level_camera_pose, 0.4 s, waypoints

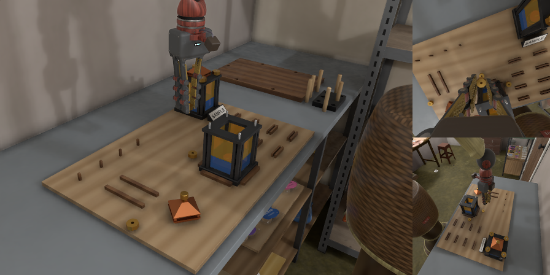R -27 380 834, -1 100 0, 76 1 65, 23. Camera 546, 2 50 87, 100 -5 0
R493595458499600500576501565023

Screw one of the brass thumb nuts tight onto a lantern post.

R510580457501600500554500584015
